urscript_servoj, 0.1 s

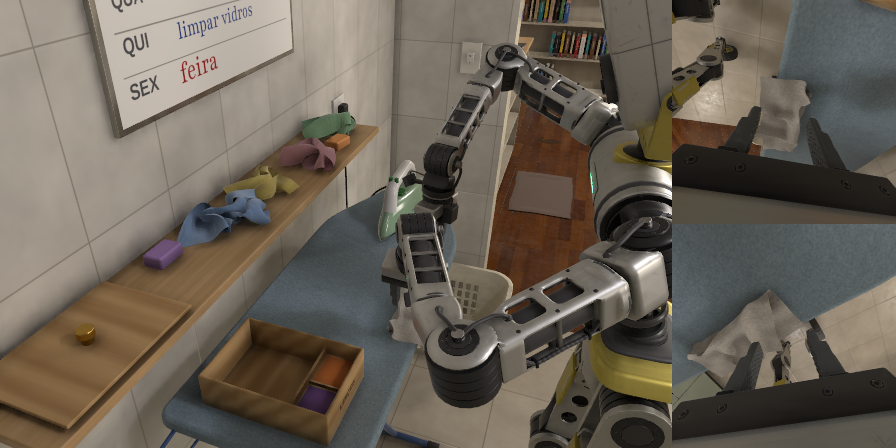R joints 113 30 -126 114 -81 60 93, 392 -120 986, 2 0 -100, -32 -95 -1, 56. L joints 70 45 -78 117 -100 77 -24, 389 91 982, 5 -30 -95, 100 -6 7, 56. Torso joints 484. Base. Camera 236 941 1653, 30 -81 -50, -94 -33 -2
servoj([1.9783, 0.5282, -2.2057, 1.9819, -1.4124, 1.0523, 1.6318]) # right
rq_move(125) # right
servoj([1.2205, 0.7792, -1.3600, 2.0394, -1.7509, 1.3428, -0.4219]) # left
rq_move(124) # left
set_torso([0.484])
set_base([0.000, 0.000, 0.0000])

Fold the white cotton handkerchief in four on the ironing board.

servoj([1.9920, 0.5220, -2.2203, 2.0467, -1.5092, 1.0319, 1.5973]) # right
servoj([1.2060, 0.8061, -1.3658, 2.0907, -1.8055, 1.3146, -0.3999]) # left
